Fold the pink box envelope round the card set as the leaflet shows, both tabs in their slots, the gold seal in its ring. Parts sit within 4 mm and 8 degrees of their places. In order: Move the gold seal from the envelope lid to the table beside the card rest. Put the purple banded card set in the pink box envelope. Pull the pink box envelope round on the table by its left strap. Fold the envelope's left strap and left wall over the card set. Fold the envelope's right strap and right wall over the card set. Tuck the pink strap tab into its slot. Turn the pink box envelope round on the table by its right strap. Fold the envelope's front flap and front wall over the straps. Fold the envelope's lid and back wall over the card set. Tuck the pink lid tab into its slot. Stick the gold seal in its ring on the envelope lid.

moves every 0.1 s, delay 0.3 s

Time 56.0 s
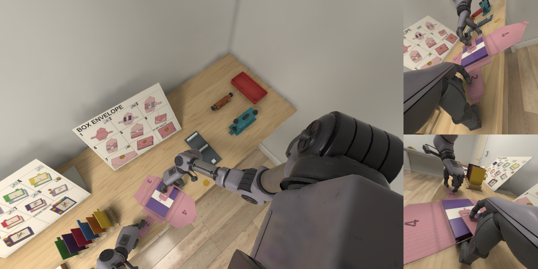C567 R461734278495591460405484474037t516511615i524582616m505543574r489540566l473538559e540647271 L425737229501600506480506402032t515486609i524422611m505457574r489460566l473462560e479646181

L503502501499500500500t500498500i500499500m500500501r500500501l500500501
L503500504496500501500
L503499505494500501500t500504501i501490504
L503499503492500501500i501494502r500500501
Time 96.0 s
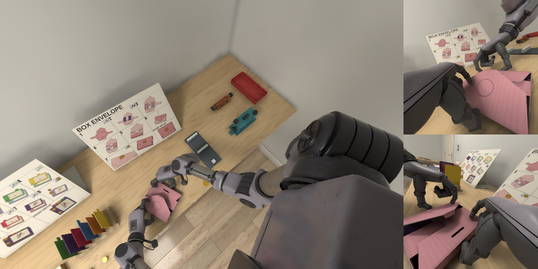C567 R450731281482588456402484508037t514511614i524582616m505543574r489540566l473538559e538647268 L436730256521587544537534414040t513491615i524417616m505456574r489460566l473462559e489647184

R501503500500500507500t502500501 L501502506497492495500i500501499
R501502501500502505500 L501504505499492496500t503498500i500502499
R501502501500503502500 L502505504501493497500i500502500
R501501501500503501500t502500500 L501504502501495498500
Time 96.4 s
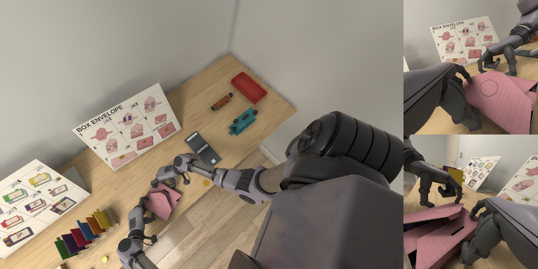C567 R449732281477587456403477505037t514511614i524582616m505543574r489540566l473538559e538647271 L436729257525587542547527416039t514490614i524415617m505456574r489460566l473462559e492647186

Rt502501500
Ri500499500 L501501501500499500500
hold
Ri500498499 Lt501500501
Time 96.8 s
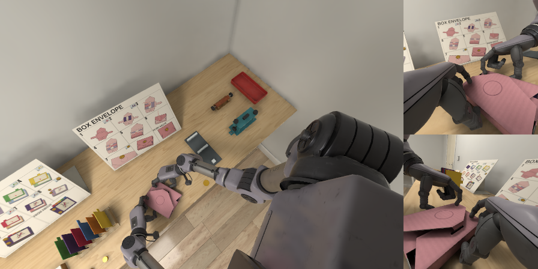C567 R449732281472586457404472508038t515510615i524583617m505543574r489540566l473538559e540647272 L436730259525586544556524421037t516488614i524418616m505456574r489460566l473462559e493647187

L501500500
Rt503500500i500498499 Lt501500501
L501502500t501500500
L501503500
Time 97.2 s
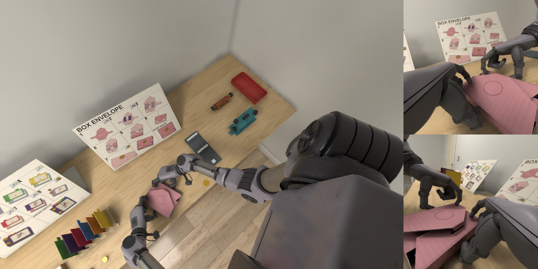C567 R449732281472586457404472508037t515511615i524583616m505543574r489540566l473538559e540647272 L436730259524587544556524421037t516489614i524418616m505456574r489460566l473462559e493647187

L501504500
L501504500
Rt502501500 L500504499
Ri500499500 L500504498
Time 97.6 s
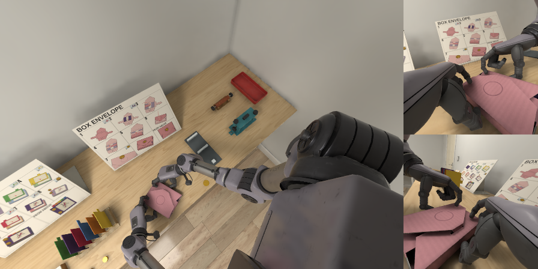C567 R449732281472586457404472508037t516511615i524582616m505543574r489540566l473538559e540647272 L436731259524587544556524421038t515489615i524418616m505456574r489460566l473462559e493647187

Ri500499500 L500500497
L501496498i500500501
Rt501501500 L500495499
hold
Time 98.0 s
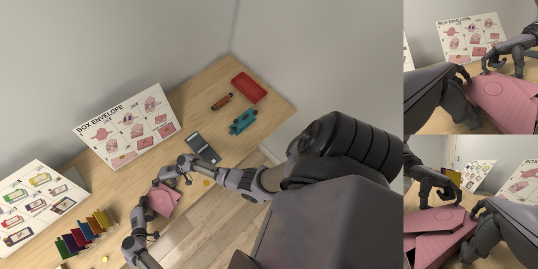C567 R450733281472586457404472508037t516511615i524582616m505543574r489540566l473538559e540647272 L436731259524586544556525421037t516489615i524418615m505456574r489460566l473462559e492647187

L500499500t500499500
Rt500501500
Ri500500501
hold
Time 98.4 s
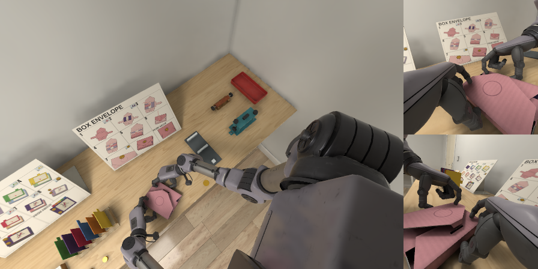C567 R449732281472586457404472508037t516511615i524582615m505543574r489540566l473538559e540647272 L436730258524587544556524421038t516490615i524418616m505456574r489460566l473462559e494647187

hold
Rt500501500
L500500501499500499500
L499501501498500497500
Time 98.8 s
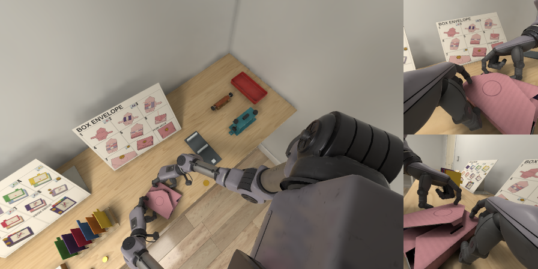C567 R450732281471586457404472508037t516511615i524581616m505543574r489540566l473538559e540647272 L436730258524587544556524421037t515489615i524418616m505456574r489460566l473462559e494647187

Rt500501500 L499502501498499495500
L499502501498499495500
Ri500501500 L500501501498500497500
hold
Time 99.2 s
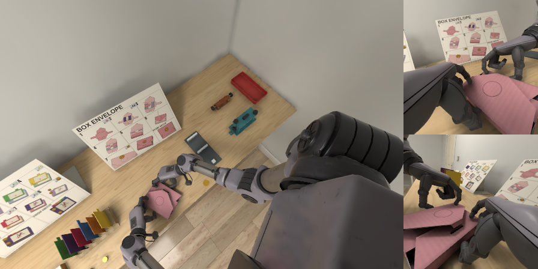C567 R450732281471586457404472508036t516511615i524582616m505543574r489540566l473538559e540647272 L436730258527586543557521421037t515489615i524418616m505456574r489460566l473462559e493647187

hold
L500500500i500500499
Rt499500500i500500499 L500500499t501500499
L500501499499500498500
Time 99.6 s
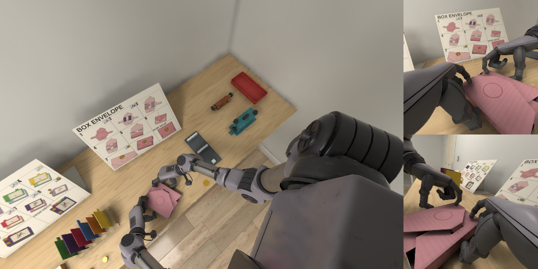C567 R450732281471586457404472508036t516511615i524582616m505543574r489540566l473538559e540647272 L436730258530586541558518420037t515489615i524418616m505456574r489460566l473462559e492647188

Lt502500500
Rt500499500 L499501500499500499500
hold
Ri500500501 Li500500501
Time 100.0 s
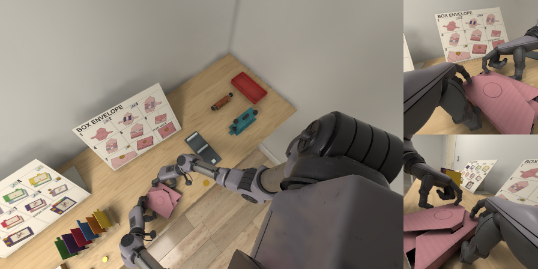C567 R449732281471586457404472508036t515511615i524582615m505543574r489540566l473538559e540647272 L436730258531586540558516420037t515489614i524418615m505456574r489460566l473462559e492647188

Lt500499500
hold
hold
hold
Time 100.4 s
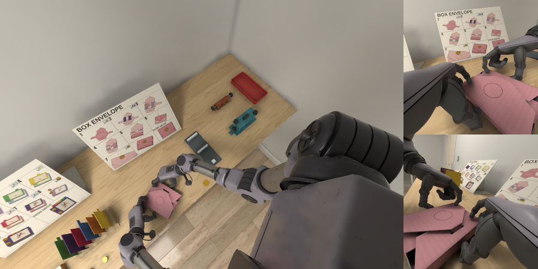C567 R449732281471586457404472508037t515511615i524582615m505543574r489540566l473538559e540647272 L436731258531586540558516420038t516489614i524418616m505456574r489460566l473462559e491647189

L501500502t499500500
L502500503i500501500
L502500503
L502500502
Rt501500500
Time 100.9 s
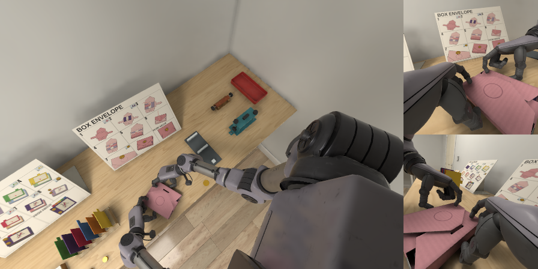C567 R449732281471586457404472508037t515511615i524582616m505543574r489540566l473538559e540647272 L436731258531586540558516420037t516489614i524418616m505456574r489460566l473462559e491647189

hold
hold
L500501501499500498500t502499500
L500501501498500497500
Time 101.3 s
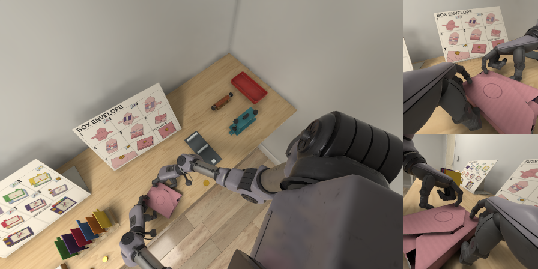C567 R449732281471586457404472508037t515510615i524582616m505543574r489540566l473538559e540647272 L436730259531586540558516420037t514489614i524418616m505456574r489460566l473462559e492647189

L500502501498500497500i500499500
Rt501501500 L500503501498499497500t502499500
hold
Lt503499500
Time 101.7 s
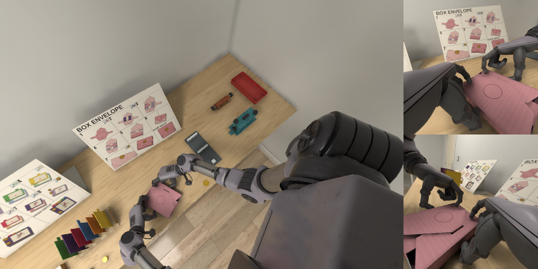C567 R449732281471586457404472508037t515510615i524582616m505543574r489540566l473538559e540647272 L436731259533586539558513420037t514490615i524419616m505456574r489460566l473462559e491647190

Rt502500500i500499500 L501500500501500501500
L501498499502500504500t504499500
L500496498i500499501
L500495498
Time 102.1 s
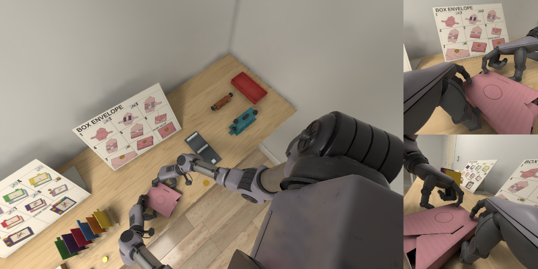C567 R450732281472586457404472508037t515511615i524582616m505543574r489540566l473538559e540647272 L436731259535586538559511420037t514490615i524419615m505456574r489460566l473462559e491646190

Rt502501500
Li500501500
L500500500t501499500
hold
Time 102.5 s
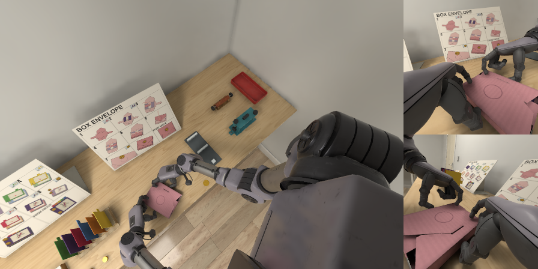C567 R449732281471586457404472508037t515510615i524582616m505543574r489540566l473538559e540647272 L436729258532586539558515420038t516490615i524417616m505456574r489460566l473462559e492647189

R500499501 L499498499
R503488505 L497488495t500499500
R509478508501500499500t500502498i500498498 L495477488501500501500
R524481507505499496500t499505494i500495494 L496472477505501503500t499500500
R538489503509499494500 L497472467509503506500t499501500
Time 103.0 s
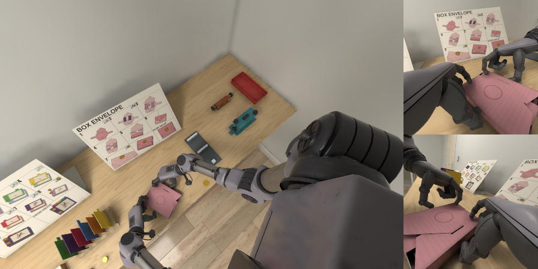C567 R449732281471586457404472508037t515511615i524582616m505543574r489540566l473538559e540647272 L436729258532586539558515420037t516489615i524418616m505456574r489460566l473462559e493647189

R546496501512499493500t500504496i500496496 L498473459512504508500t499501500
R548500500513499493500t500508499i499492498m500500499r500500499l500500499 L499475458514504508500
R547501500513499492500t500500499i500499500m500501500r500500501l500500501 L498476458514504508500
R548501500513499492500t500499500l500500501 L498476456514504509500
